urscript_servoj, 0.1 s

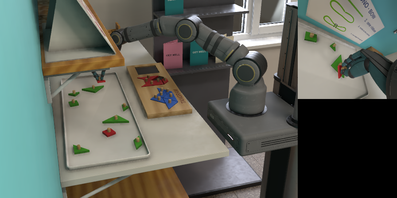R joints 45 56 3 52 1 35 -5, 543 -429 73, 0 0 -100, 77 -64 0, 6, tips 12 30 105, 20 48 105, 5 49 105. Torso joints 509. Base. Camera 740 1153 736, -23 -87 -44, -96 27 -3
servoj([0.7822, 0.9810, 0.0516, 0.9155, 0.0096, 0.6023, -0.0818])
rq_move(236)
set_thumb([0.012, 0.030, 0.105])
set_index([0.020, 0.048, 0.105])
set_middle([0.005, 0.049, 0.105])
set_torso([0.509])
set_base([0.000, 0.000, 0.0000])

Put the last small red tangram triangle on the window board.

servoj([0.6220, 0.9177, -0.2513, 1.0460, -0.0627, 0.5879, 0.4266])
rq_move(248)
set_thumb([0.013, 0.032, 0.104])
set_index([0.020, 0.047, 0.105])
set_middle([0.005, 0.048, 0.105])
set_base([0.000, 0.000, -0.0001])
